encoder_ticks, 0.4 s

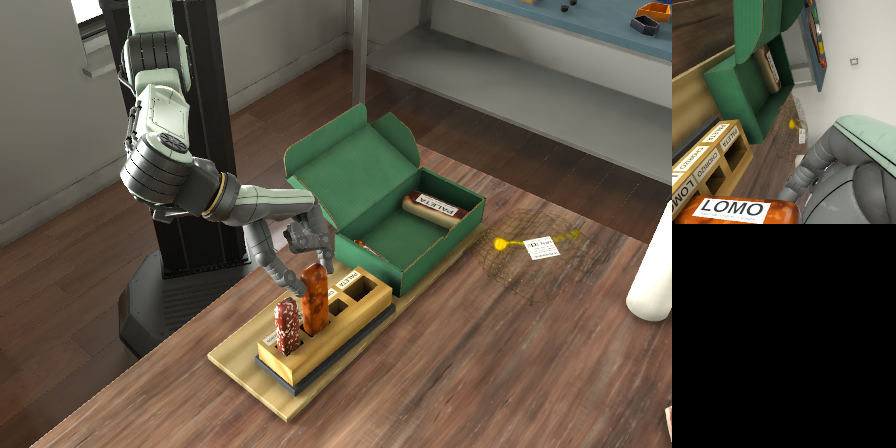R joints 2 54 50 53 -94 -130, 815 148 172, 54 35 -77, -53 85 2, 20, tips 21 30 148, 20 83 149, 8 54 75, -14 51 68. Torso joints 717. Base. Camera 1450 14 843, -72 19 -67, 26 97 0
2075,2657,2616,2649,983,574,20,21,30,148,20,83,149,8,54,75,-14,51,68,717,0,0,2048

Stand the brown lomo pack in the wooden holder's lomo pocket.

2076,2648,2588,2647,1005,544,5,22,38,146,21,74,148,8,54,75,-14,51,68,717,0,0,2048
